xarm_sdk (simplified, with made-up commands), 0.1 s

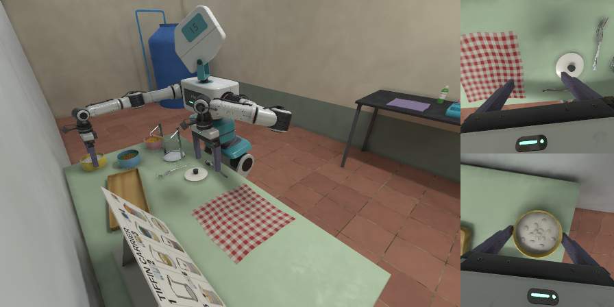R 671 -277 40, 8 -1 -100, -6 -100 0, 128. L 330 340 153, 0 0 -100, 0 -100 0, 128. Base. Camera 791 1009 666, -57 -64 -51, -74 67 -2
right.set_servo_cartesian([670.7, -277.3, 40.4, 180.0, -4.9, -3.5])
right.set_gripper_position(850)
left.set_servo_cartesian([329.9, 339.8, 152.7, -179.9, 0.1, 0.1])
left.set_gripper_position(850)
base.move(0.0, 0.0, 0.0)

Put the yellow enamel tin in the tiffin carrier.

right.set_servo_cartesian([670.6, -277.1, 41.6, 179.9, -4.9, -3.5])
right.set_gripper_position(697)
left.set_servo_cartesian([329.9, 339.8, 152.6, -179.9, 0.1, 0.1])
base.move(-0.1, 0.1, 0.0)
